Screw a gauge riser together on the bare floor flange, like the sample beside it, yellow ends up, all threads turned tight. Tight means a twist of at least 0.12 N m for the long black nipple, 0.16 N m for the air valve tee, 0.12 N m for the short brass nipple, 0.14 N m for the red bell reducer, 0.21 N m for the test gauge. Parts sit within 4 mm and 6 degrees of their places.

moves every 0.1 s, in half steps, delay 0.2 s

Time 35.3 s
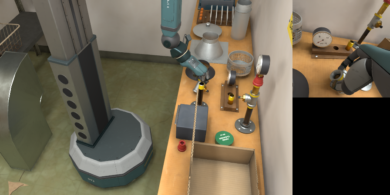C545 R549701478525595521564500424016t516526624i516568625m506545563e509565489

R472510490512526479500
R483508496507514488500
hold
hold
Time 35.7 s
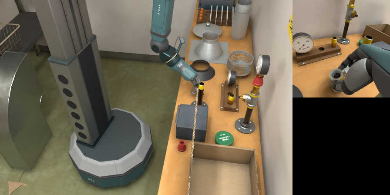C545 R543701474546586523544500410015t516526624i516568625m506545563e506570485

R500504500500500500500
hold
hold
R498504499
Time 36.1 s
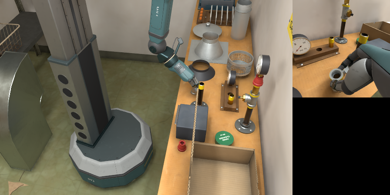C545 R542702474549584522541500409015t516526624i516568625m506545563e505571485

R495504496499500502500
R494504495
R494502495500502500500
hold
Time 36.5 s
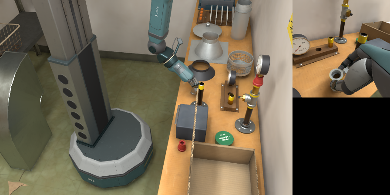C545 R542702473549585522541500409015t516526624i516568625m506545563e505571485

Rt500506499i500493499
R500502500t500502500i500498500
Rt500499500i500501500
Rt500497500i501503500
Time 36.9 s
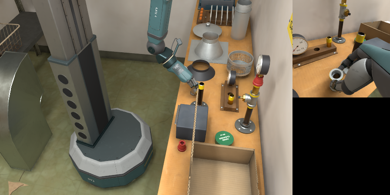C545 R541702473549584522540500408015t516526624i515568625m506545563e505571484

Rt500495500i500505500
Rt500491500i500509500m500499505
Ri500508500m500500506
Rm500500506
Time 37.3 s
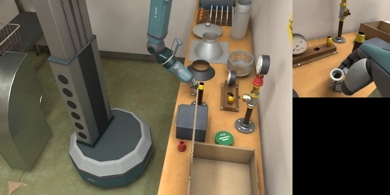C545 R541702473549584522540500408020t516523624i516572625m506545563e505571484

Ri500501500m500500506
Rm500499505
R500496500t500497500i500501500
R497478500
